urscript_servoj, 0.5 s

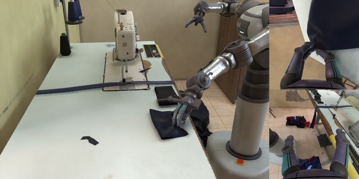R joints 123 101 59 129 -46 -48 17, 269 -194 896, 34 83 -44, 93 -24 26, 83, tips 0 -50 96, 8 49 97, -8 49 97. L joints 69 13 -101 28 73 -18 35, 502 515 781, 53 74 -41, -37 -23 -90, 0, tips 0 4 97, 8 -2 98, -8 -1 98. Torso joints 198. Camera 668 1215 1232, -5 -90 -43, -100 6 -1
servoj([2.1479, 1.7694, 1.0219, 2.2600, -0.8025, -0.8370, 0.3018]) # right
rq_move(0) # right
set_thumb([0.000, -0.050, 0.096]) # right
set_index([0.008, 0.049, 0.097]) # right
set_middle([-0.008, 0.049, 0.097]) # right
servoj([1.2029, 0.2304, -1.7598, 0.4893, 1.2683, -0.3119, 0.6150]) # left
rq_move(255) # left
set_thumb([0.000, 0.004, 0.097]) # left
set_index([0.008, -0.002, 0.098]) # left
set_middle([-0.008, -0.001, 0.098]) # left
set_torso([0.198])

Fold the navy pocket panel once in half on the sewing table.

servoj([1.1855, 0.2060, -1.8435, 0.4807, 1.2163, -0.3719, 0.7850]) # left
set_thumb([0.000, -0.002, 0.095]) # left
set_index([0.008, 0.003, 0.095]) # left
set_middle([-0.008, 0.005, 0.096]) # left
